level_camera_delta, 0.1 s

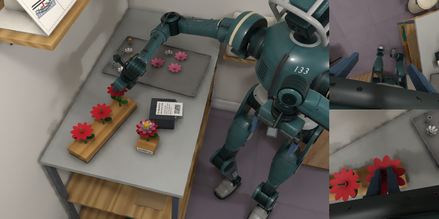R -208 1035 1007, -48 82 30, 53 0 85, 13. L 307 797 561, 0 100 0, -69 0 73, 110. Base. Camera 1197, 0 76 65, 100 0 0

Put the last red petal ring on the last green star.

R500505500500500500487 L500500500 B500500500
